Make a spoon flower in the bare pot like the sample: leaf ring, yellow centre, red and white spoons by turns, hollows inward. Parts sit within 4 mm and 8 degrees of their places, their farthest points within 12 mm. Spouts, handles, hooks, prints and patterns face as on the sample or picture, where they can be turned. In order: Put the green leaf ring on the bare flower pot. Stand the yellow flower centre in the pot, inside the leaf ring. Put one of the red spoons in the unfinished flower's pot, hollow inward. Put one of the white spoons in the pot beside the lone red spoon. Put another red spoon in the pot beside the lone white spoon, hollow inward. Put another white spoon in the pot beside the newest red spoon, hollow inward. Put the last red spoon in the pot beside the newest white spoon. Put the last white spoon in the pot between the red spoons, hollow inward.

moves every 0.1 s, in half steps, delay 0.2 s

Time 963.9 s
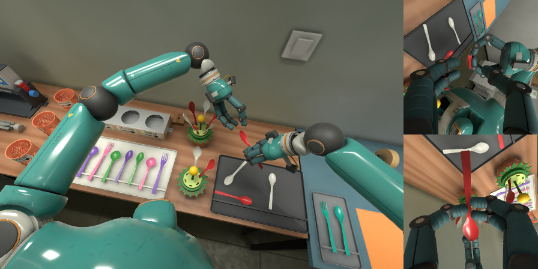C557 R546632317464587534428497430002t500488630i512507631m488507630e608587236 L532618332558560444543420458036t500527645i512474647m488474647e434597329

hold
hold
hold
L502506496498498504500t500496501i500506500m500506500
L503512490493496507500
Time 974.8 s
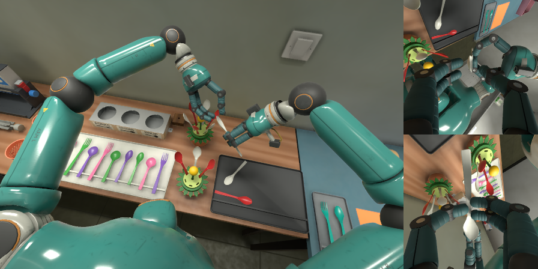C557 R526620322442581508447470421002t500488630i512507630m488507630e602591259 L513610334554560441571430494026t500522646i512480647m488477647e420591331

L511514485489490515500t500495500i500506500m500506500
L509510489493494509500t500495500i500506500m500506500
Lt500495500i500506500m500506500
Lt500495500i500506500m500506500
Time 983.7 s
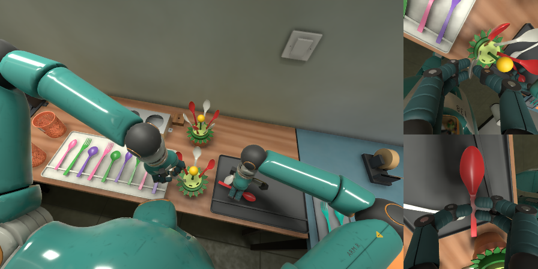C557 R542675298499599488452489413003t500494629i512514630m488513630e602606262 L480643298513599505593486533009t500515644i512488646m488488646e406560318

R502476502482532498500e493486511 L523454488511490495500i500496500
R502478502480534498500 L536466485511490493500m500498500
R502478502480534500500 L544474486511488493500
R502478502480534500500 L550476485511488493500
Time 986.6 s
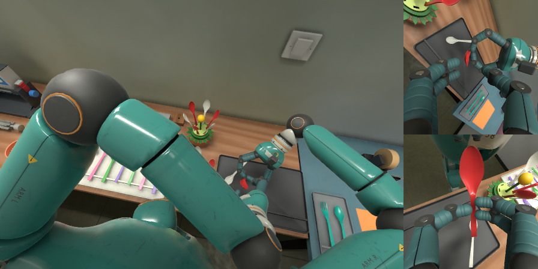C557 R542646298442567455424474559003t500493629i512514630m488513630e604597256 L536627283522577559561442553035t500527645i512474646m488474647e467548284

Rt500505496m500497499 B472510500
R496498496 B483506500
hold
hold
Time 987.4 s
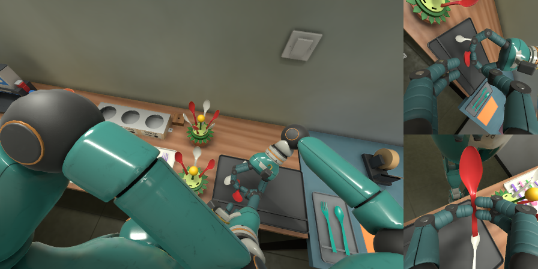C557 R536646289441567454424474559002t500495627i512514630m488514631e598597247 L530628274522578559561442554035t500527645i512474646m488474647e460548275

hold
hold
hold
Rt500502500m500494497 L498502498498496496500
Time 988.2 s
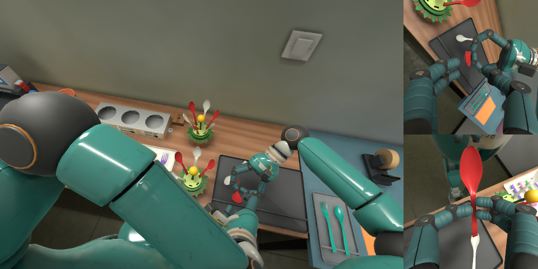C557 R536646288442567455424473559003t500494628i512514631m488514631e598597246 L529628273522577559558440556035t500527645i512474646m488474647e460548275

L496512500496478480500
L498512502494478479500
L498514504494480481500
L499514508495484485500
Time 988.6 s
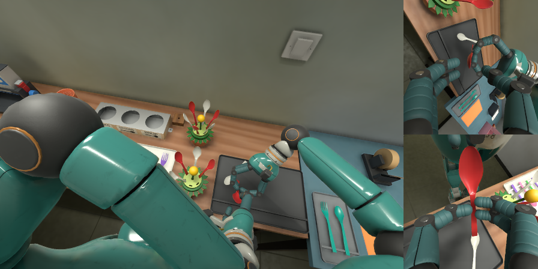C557 R536646288442567455424473559003t500494629i512513630m488513631e598597246 L529630273523576561539436566035t500527645i512474646m488474647e461548274

L501512508497488492500
L502508504498492496500
L502502502
hold
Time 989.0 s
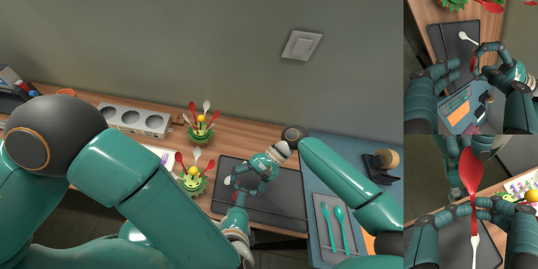C557 R536646288442567454424473559003t500494629i512513630m488513631e598597246 L528633274524576561523435572035t500527645i512474646m488474647e462550275

hold
L502502502502504504500t500496500i500503500m500504500
L502504504503510508500t500495500i500504500m500505500
L503506506505514513500m500505500
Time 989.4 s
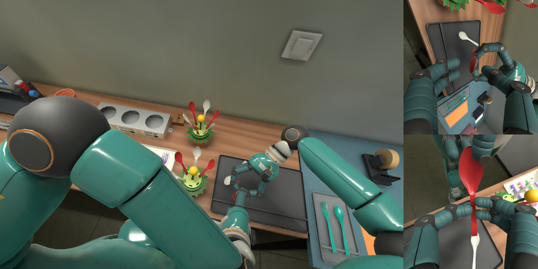C557 R536646288442567455424473559003t500494629i512513630m488513631e598597246 L529633274523576561521435572035t500527645i512474646m488474647e462550275

L503510508504516517500t500495500i500504500m500505500
L503512510504518517500t500495500i500504500m500505500
L503512510504518517500i500504500m500505500
L503510508505512513500t500495500i500504500m500505500
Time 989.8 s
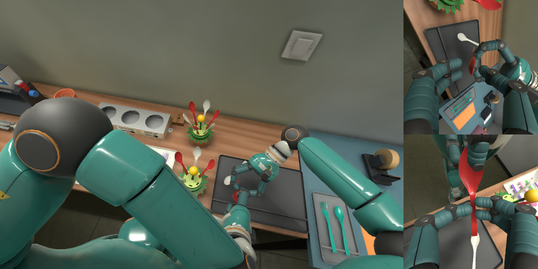C557 R536646288442567455424473559003t500494629i512513630m488513631e598597246 L529634276522576561534435568026t500522645i512478646m488479647e463551275

L504506504503506506500t500495500i500504500m500505500
L502502502i500504500m500505500
Lt500495500i500504500m500505500
Lt500496500i500504500m500505500
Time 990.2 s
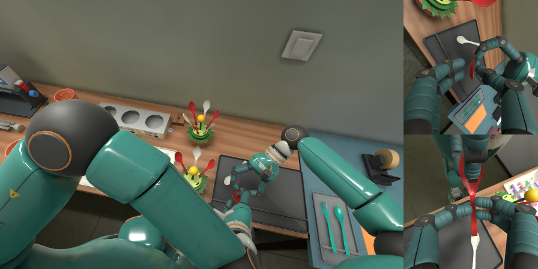C557 R536646288442567454424473559003t500494629i512513630m488513631e598597246 L530637278521576562546437562015t500516645i512483646m488485647e464553276

Lt500496500i500504500m500505500
Lt500495500i500504500m500505500
Li500504500m500505500
Lt500495500i500504500m500505500
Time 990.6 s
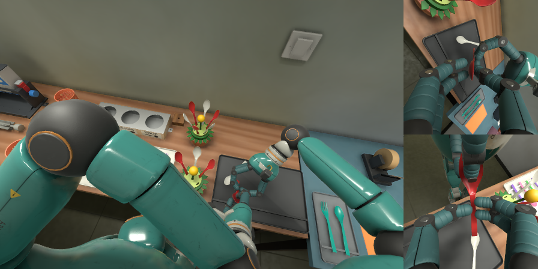C557 R536646288442567454424473559003t500494629i512513630m488513631e598597246 L530637278521576562546437562005t500511645i512487646m488490647e464553276

Lt500497500i500504500m500501499
Ri500498499m500496497 Lt500501500i500504500m500500499
Rt500501499i500499500m500498499 Lt500501500i500504500
Rt500499500i500501500m500501500 Lt500493497i500503499m500507498
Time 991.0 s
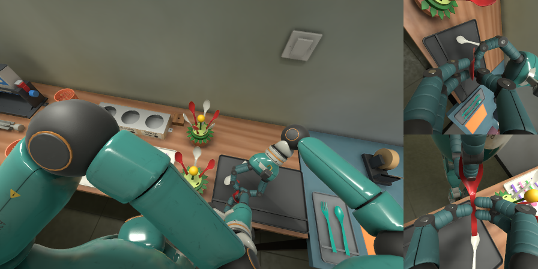C557 R536646288442567454424474559003t500494629i512513630m488513631e598597246 L530637278521576561546437562000t500507646i512491646m488493647e464553276

Rt500498500i500502500m500502500 Lt500480490i500511494m500516493
Rt500496500i500504500m500504500 Lt500475485i500516491m500520490
Rt500495500i500505500m500505500 Li500517491m500518491
Rt500491500m500506500 Lt500478486
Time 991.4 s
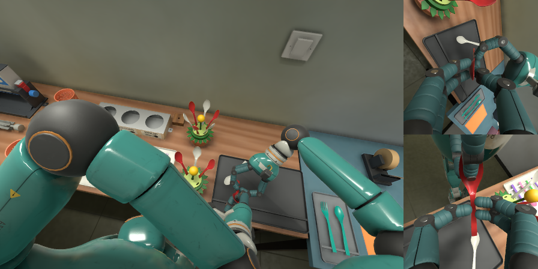C557 R536646288442567454424473559004t500493629i512514630m488514631e598597246 L530637278521576562546437562000t500506645i512493646m488495646e464553276

Rt500492501i500500501m500504500 Lt500478487
Rm500502500 Lm500518491
Ri500499500m500498499
hold
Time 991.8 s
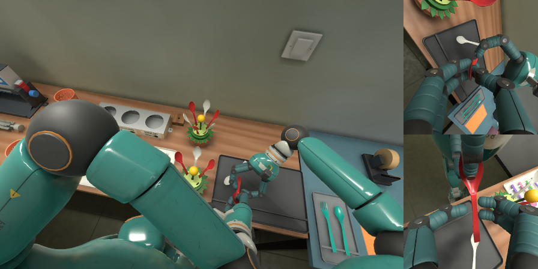C557 R536646288442567454424473559017t500485629i512518630m488520631e598597246 L530637278521576562546437562000t500504645i512493646m488495646e464553276

Rm500497500
hold
hold
R511490509500500498500t500493500i500506500m500506500
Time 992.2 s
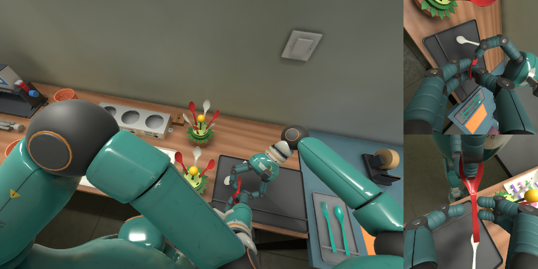C557 R536646288442567455424473559018t500482630i512517630m488518631e598597246 L530637278521576562546437562000t500504645i512493646m488495646e464553276

R522478520502502496500 L496500500500500502500
R527478531509504489500 L486498501496498502500
R527488537514506479500i500503500 L474496499490496501500
R518510542515506473500 L460492500484492500500
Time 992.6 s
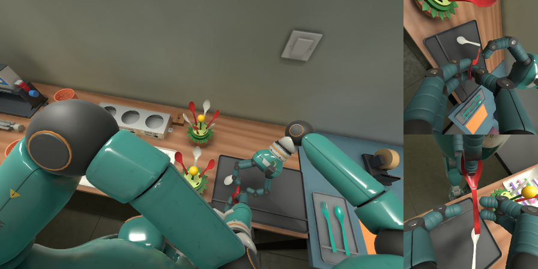C557 R539643291443569456424474559028t500477630i512521630m488522631e597596247 L529637278521576561547437562000t500504645i512493646m488495646e464553276

R510532543517506473500 L448490501480488502500
R506546543519508474500 L441490502480488502500e450486535
R504550541519508472500 L440492502480488504500e446486535
R502552540519508472500 L440492502478488504500
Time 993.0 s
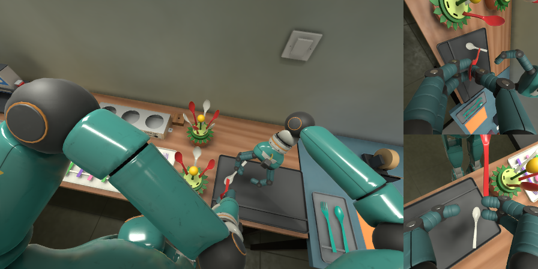C557 R543647300456584468422482560031t500475630i512523631m488524631e596594249 L519635278516584552543446573000t500504645i512493646m488495646e457550282

R502552542519508474500 L439492504478488502500
R502552542517508473500e486500525 L439492506480488502500
R500554542517508471500 L441494506480488504500
R500554538519508472500 L443496507478488504500
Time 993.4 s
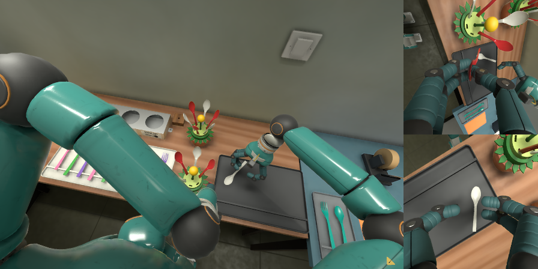C557 R544659310473594482423490564031t500475630i512523631m488524631e594595254 L506633278511591539536459584000t500504645i512493646m488495646e444549291

R501556530519508474500 L447498511478488502500
R502562522516508475500 L460508518480490502500t500479488i500518491
R501564514514506479500 L478518522484490502500
R499554506 L494520520488492503500
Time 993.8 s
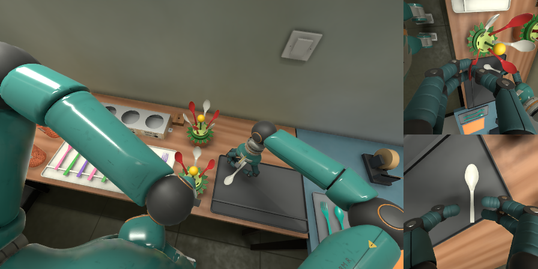C557 R545671318493600495426498567031t500475630i512523631m488524631e590596260 L494633280506597525529474592000t500504645i512493646m488495646e430550299

R500538502502502496500 L503518512
R502520500 L503510506
R500506500 L500504502
hold
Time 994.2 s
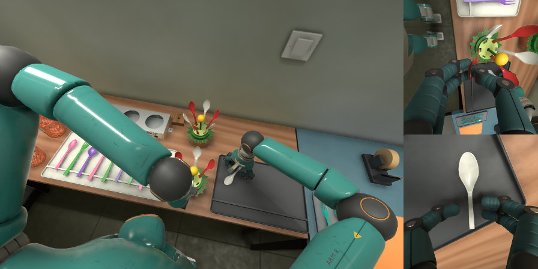C557 R546682319500600500428501569031t500475630i512523631m488524631e588601263 L492637283504598518525482595000t500504645i512493646m488495646e426555304

hold
R500508500t500506500i500496500m500496500 L502502500
R500516498t500507500i500495500m500495500 L504504502
R500520498i500495500m500495500e498502502 L504508502
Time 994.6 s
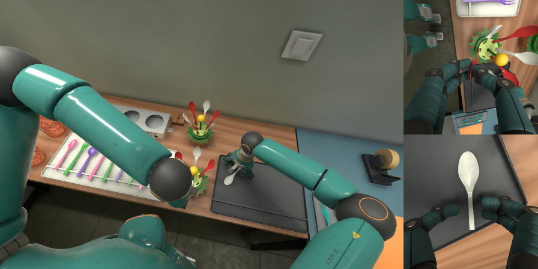C557 R546682319500600500428500569031t500475630i512523631m488524631e588601263 L492637283504598518526482595000t500504645i512493646m488495646e426555304

R500518500i500495500m500495500 L504510502
R500512500t500502500i500495500m500495500 L502510504
R500510498i500495500m500495500 L501512506498500498500
R500504500t500503500i500495500m500495500 L501514506
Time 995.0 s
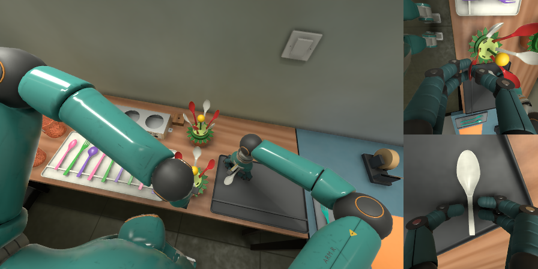C557 R545686319500600500428500569019t500482630i512518631m488518631e587602264 L493639284504598518526482595000t500504645i512493646m488495646e427556304

Rt500503500i500495500m500495500 L501516508
Rt500504500i500495500m500495500 L501520510
Rt500504500i500495500m500495500 L501520510
Rt500504500i500495500m500495500 L501516508
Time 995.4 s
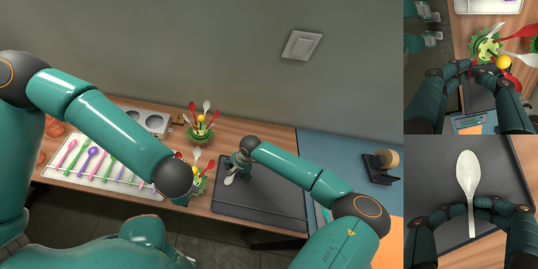C557 R545687319500600500428500569010t500485630i512512631m488512631e587603264 L493642285505598517525482595000t500504645i512493646m488495646e427558306

Rt500504500i500495500m500495500 L501512506
Rt500500499i500500499m500499499
Rt500501498i500499499m500499499
Rt500503497i500498498m500498498
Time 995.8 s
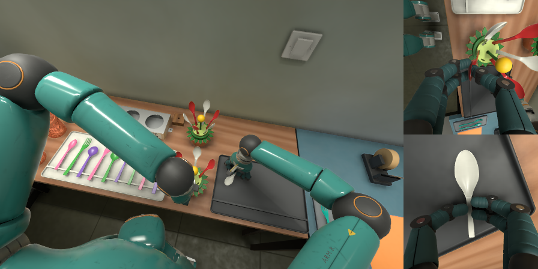C557 R545687319500600500428500569003t500488630i512508631m488508632e587603264 L493645287505598517525482595000t500504645i512493646m488495646e428560307

Rt500503498
R500498500t500503499i500497499m500497499 Lt500484492i500514493m500514493
R500486500t500504498m500497498 Lt500495498i500505498m500505498
R500468500i500496498m500496498 Lt500501500i500499500m500499500
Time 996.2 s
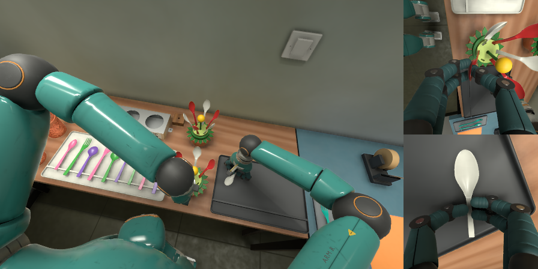C557 R545687319500600500428500569003t500488629i512508630m488508631e587603264 L494645287505598517525482595000t500504645i512493646m488495646e428560307

R500452496498498504500t500505498m500495498 Lt500502500i500498500m500498500
R499442490491494507500 L500498500t500503500i500497500m500497500
R497440486489490509500 L500490498t500504500i500496500m500496500
R498444480487490509500 L500478496t500514500i500487500m500486500
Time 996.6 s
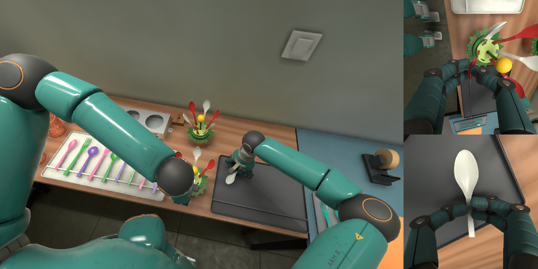C557 R545679318498600498427500568002t500488630i512508631m488508631e588600263 L494645287505598517525482595000t500507645i512491646m488493647e428560307

R496446476485490511500 L505458490506500497500t500519500i500483500m500482500e496468480
R496448476485490511500 L511444485513502495500i500487500
R496448476487490511500 L526442482523504492500
R496448476487490511500 L542450480529506491500
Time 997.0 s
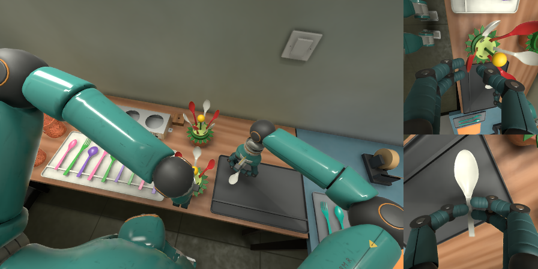C557 R544666314491599488422501563002t500488630i512508631m488507631e590595260 L494638286507598520525479594025t500521645i512479646m488480647e427557305

R496446478487490511500e501478494 L558458479531508491500
R496448478487490511500 L568466478531506489500
R496448476485488511500 L572470479531506489500
R496448476485488511500 L572468479531508489500
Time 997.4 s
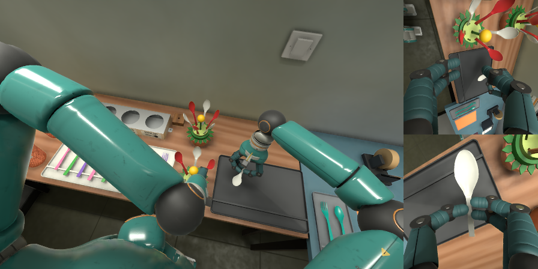C557 R543654308484596478417500556002t500488630i512508631m488507631e590591258 L505628282514591540527458586036t500527645i512474646m488474647e434547295

R496448478487490509500 L572468479531508489500
R494448477487490509500 L572470481531506489500
R494448475485490511500 L568476486531506489500e558514459
R496450478487490511500 L559484492529508489500e554532483
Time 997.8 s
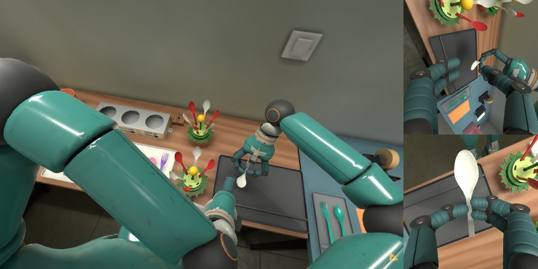C557 R542644303480593468413498550002t500488630i512508631m488507631e590588257 L519622278523579557527439574036t500527645i512474646m488474647e448543281

R498460482489492507500 L540498502525506490500e537526492
R497470486491494505500 L521506510519504494500
R497484494 L509504507
L502500502502502498500
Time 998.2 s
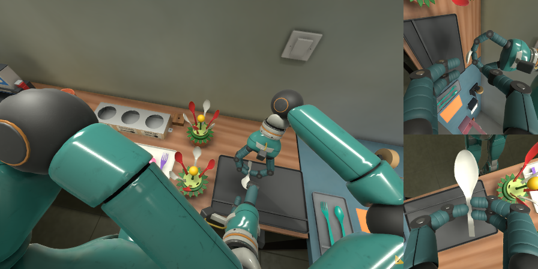C557 R541633297476587457410496543002t500488630i512508631m488507631e590586257 L532618277531562572525421557036t500527645i512474646m488474647e459547275

hold
R500502500
hold
hold
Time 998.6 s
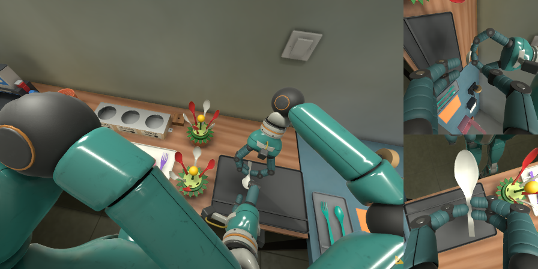C557 R541632297476587456410496543002t500488630i512508631m488507631e590586257 L533618278533559573524420554036t500527645i512474646m488474647e460548274

L502508504500500502500t500495500i500504500m500505500
Rt500505497m500495496 L503516510502500504500
L504522517502502504500i500504500
L506526519501504506500t500495500i500504500m500505500
L506526521503502508500t500495500i500504500m500505500
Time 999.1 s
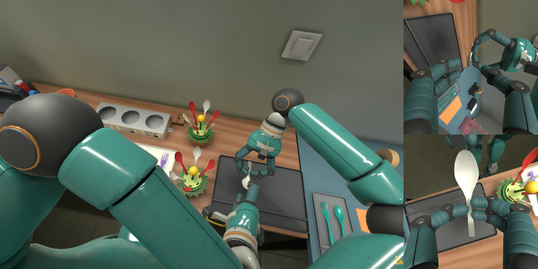C557 R541632297476587456410496543002t500488630i512508631m488507631e590586257 L533620279532560573526420554030t500524645i512477646m488477647e461549274

L508522521503502506500i500504500m500505500
L508516517502502504500t500496500i500504500m500505500
L505510513500502504500t500496500i500504500m500505500
L501504506t500496500i500504500m500505500
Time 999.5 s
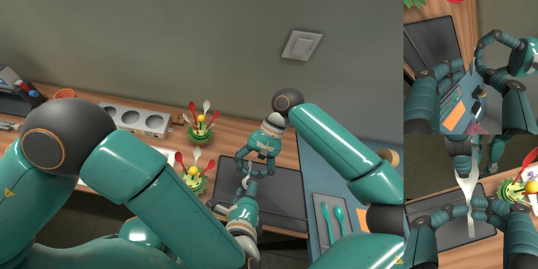C557 R541632297476587456410496543002t500488630i512508631m488507631e590586257 L535625284531560574531420552020t500519645i512481646m488482647e463552276

Lt500496500i500504500m500505500
L500500500t500496500i500504500m500505500
Lt500496500i500504500m500505500
Lt500496500i500504500m500505500
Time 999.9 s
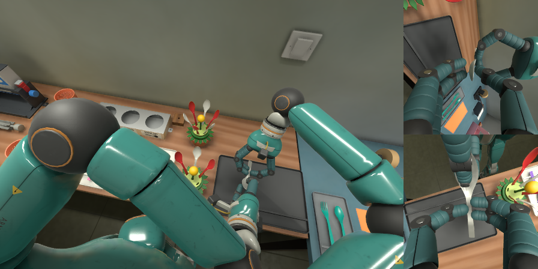C557 R541632297476587456410496543002t500488630i512508631m488507631e590586257 L535627285530560574532421552011t500514645i512485646m488487647e463553277

Lt500496500i500505500m500505500
Lt500496500i500505500m500504500
Lt500496500i500505500m500503500
Rt500504498i500497499m500496498 Li500505500m500501500
